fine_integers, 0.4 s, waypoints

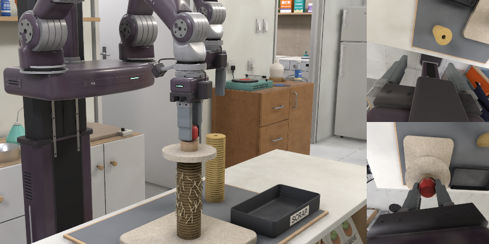R 554 -182 272, 1 0 -100, -19 98 0, 36. L 394 129 308, 0 0 -100, 0 -100 0, 94. Base. Camera 1158 -997 508, -59 78 -20, 79 61 0
55445,-18206,27213,-2963,31213,62,3563,39384,12937,30760,31414,-2,-42,9400,0,0,0

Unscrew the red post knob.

55193,-18325,27231,-16492,26645,-20,0,39331,12912,30780,31429,-1,-42,9400,-3,-15,-4
